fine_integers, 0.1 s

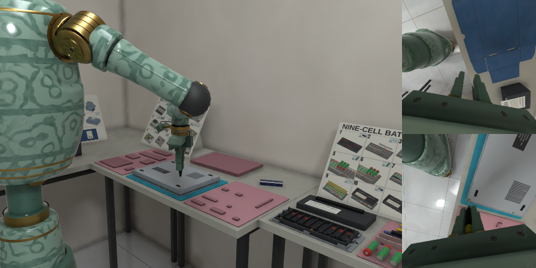R 389 -317 118, 0 1 -100, 98 18 0, 12. L 264 387 199, 1 0 -100, 76 65 1, 22. Base. Camera -633 -884 506, 88 42 -22, 43 -90 1
38901,-31667,11800,-20086,-24107,-123,1209,26425,38650,19923,13210,28438,64,2221,0,0,0

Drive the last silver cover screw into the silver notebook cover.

38940,-31657,11964,-14731,-27645,18,44,26452,38636,19921,13211,28438,61,2221,-5,4,0
